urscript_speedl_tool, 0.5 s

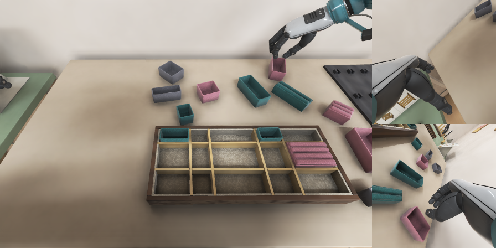R 297 302 488, -4 97 26, -100 -6 7, 15, tips 16 33 124, 21 62 125, 4 64 125. L -427 267 253, 0 100 0, 0 0 -100, 96, tips 15 12 123, 21 -106 124, 4 -106 125. Base. Head 0 54. Camera 393, 0 81 59, 100 0 0

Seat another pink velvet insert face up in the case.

speedl(in_tool([-0.035, 0.000, 0.042, 0.09, -0.11, 0.30]), a=5) # right
rq_move(200) # right
set_thumb([0.000, 0.000, 0.000]) # right
set_index([0.000, 0.000, 0.000]) # right
set_middle([0.000, 0.000, 0.000]) # right
speedl(in_tool([0.000, 0.000, 0.000, 0.00, 0.00, 0.00]), a=5) # left
rq_move(0) # left
set_thumb([0.000, 0.000, 0.000]) # left
set_index([0.000, 0.000, 0.000]) # left
set_middle([0.000, 0.000, 0.000]) # left
set_base([0.000, 0.000, 0.000])
set_head([0.00, 0.00])
